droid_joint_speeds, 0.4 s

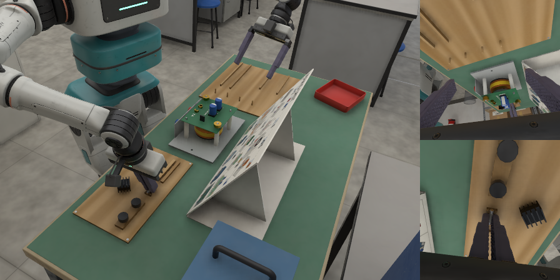R joints 91 50 -108 85 -69 68 -79, 488 -240 21, -9 29 -95, -95 -31 0, 5. L joints 86 85 -92 104 127 -73 103, 389 306 127, 2 -64 -77, 100 3 0, 128. Torso joints 388. Base. Camera 973 -582 686, -49 58 -65, 73 68 5

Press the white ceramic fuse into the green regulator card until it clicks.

[0.18, 0.00, -0.03, 0.13, 0.05, 0.07, 0.15, 1.00, 0.00, 0.00, -0.01, 0.00, 0.00, 0.00, 0.00, 0.00, 0.000, 0.000, 0.000, 0.000]
